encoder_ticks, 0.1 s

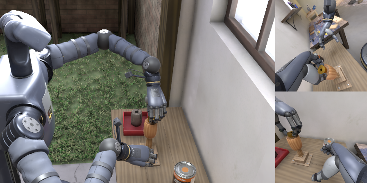R joints 51 60 -66 135 34 -58 98, 461 -110 168, 8 57 -82, 99 -13 0, 85, tips 15 -3 125, 21 96 125, 4 96 125, -12 97 122, -28 97 106. L joints 93 34 -91 92 112 -58 -32, 528 37 231, -1 0 -100, -9 100 0, 24, tips 15 -27 124, 21 -65 126, 4 -66 125, -12 -61 122, -28 -62 110. Torso joints 527. Base. Camera 294 -1014 1117, 13 81 -57, 99 -13 4
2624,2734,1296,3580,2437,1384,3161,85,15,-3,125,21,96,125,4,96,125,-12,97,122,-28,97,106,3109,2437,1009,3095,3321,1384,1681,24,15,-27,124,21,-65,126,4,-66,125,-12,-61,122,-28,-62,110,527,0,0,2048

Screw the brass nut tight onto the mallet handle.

2624,2735,1296,3580,2437,1385,3161,85,15,-4,124,21,97,125,4,97,125,-12,97,122,-28,99,106,3050,2371,1095,2964,3402,1200,1381,9,15,-38,121,20,-58,124,4,-61,123,-12,-61,122,-28,-62,110,527,0,0,2048
